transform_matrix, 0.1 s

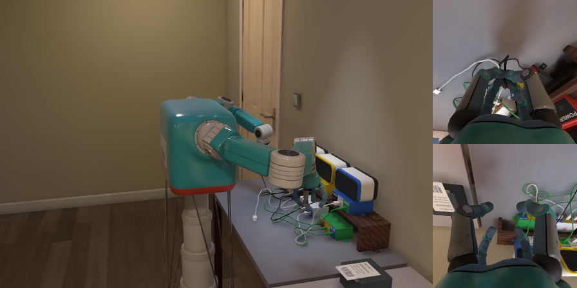R 349 -331 215, 16 2 -99, 62 78 12, 55, tips 0 -34 123, 34 0 123, 0 34 123, -34 0 123. L 401 277 114, 7 1 -100, 22 97 3, 4, tips 0 6 120, 7 0 121, 0 -12 122, -12 0 122. Base. Camera -276 -1568 816, 22 94 -27, 97 -23 -1
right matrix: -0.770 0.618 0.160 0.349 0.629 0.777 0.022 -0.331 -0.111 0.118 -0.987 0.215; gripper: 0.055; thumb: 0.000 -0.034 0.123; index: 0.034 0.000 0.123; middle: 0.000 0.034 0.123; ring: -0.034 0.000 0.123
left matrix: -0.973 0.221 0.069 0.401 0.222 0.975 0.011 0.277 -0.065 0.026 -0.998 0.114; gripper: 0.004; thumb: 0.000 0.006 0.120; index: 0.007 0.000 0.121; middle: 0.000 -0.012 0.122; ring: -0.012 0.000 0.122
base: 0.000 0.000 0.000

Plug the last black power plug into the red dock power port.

right matrix: -0.770 0.618 0.160 0.349 0.629 0.777 0.023 -0.331 -0.111 0.118 -0.987 0.215; thumb: 0.000 -0.035 0.123; middle: 0.000 0.035 0.123
left matrix: -0.994 -0.066 0.085 0.416 -0.065 0.998 0.010 0.275 -0.085 0.004 -0.996 0.121; gripper: 0.000; thumb: 0.000 -0.014 0.104; index: -0.024 0.000 0.091; middle: 0.000 0.022 0.093; ring: 0.022 0.000 0.093
